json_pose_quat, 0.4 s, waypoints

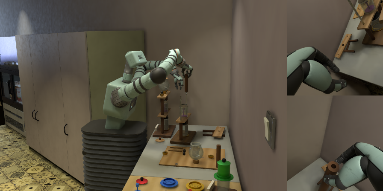R 489 53 415, -13 45 -89, 96 27 -1, 8, tips 13 24 104, 13 53 105, 6 37 53. L 411 318 286, 0 0 -100, -83 56 0, 9, tips 13 -24 105, 13 -55 105, 5 -36 62. Base. Camera 626 -1990 697, -21 96 -20, 98 20 -3
{"right": {"position": [0.489, 0.053, 0.415], "rotation": [0.193, -0.589, -0.772, -0.141], "gripper": 0.008, "thumb": [0.013, 0.024, 0.104], "index": [0.013, 0.053, 0.105], "middle": [0.006, 0.037, 0.053]}, "left": {"position": [0.411, 0.318, 0.286], "rotation": [0.001, 0.472, -0.882, 0.001], "gripper": 0.009, "thumb": [0.013, -0.024, 0.105], "index": [0.013, -0.055, 0.105], "middle": [0.005, -0.036, 0.062]}, "base": [0.000, 0.000, 0.000]}

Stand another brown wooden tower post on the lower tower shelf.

{"right": {"position": [0.488, 0.054, 0.317], "gripper": 0.000, "thumb": [0.014, 0.031, 0.102], "index": [0.014, 0.045, 0.103]}, "left": {"rotation": [0.000, 0.472, -0.882, 0.001], "thumb": [0.013, -0.023, 0.105], "middle": [0.005, -0.036, 0.063]}}
